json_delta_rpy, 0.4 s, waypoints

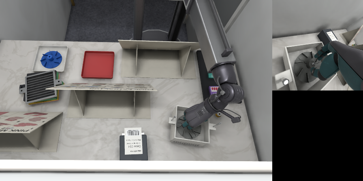R 854 7 113, -5 8 -100, 45 -89 -10, 34, tips 15 23 122, 24 72 123, 6 72 123, -8 31 78, -18 32 70. Base. Camera 1032 -267 902, -40 4 -92, 3 100 3

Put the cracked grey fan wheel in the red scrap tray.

{"arm": {"position": {"x": -0.3, "y": -0.3, "z": -29.3}, "rotation": {"roll": -0.1, "pitch": -0.5, "yaw": 0.0}, "thumb": {"thumb_x": -0.1, "thumb_y": 0.1, "thumb_z": 0.0}, "index": {"index_x": 0.0, "index_y": -0.1, "index_z": 0.0}, "middle": {"middle_x": -0.5, "middle_y": -0.1, "middle_z": 0.0}, "ring": {"ring_x": 0.0, "ring_y": -0.3, "ring_z": -0.7}, "little": {"little_x": 0.3, "little_y": 0.1, "little_z": 0.4}}}
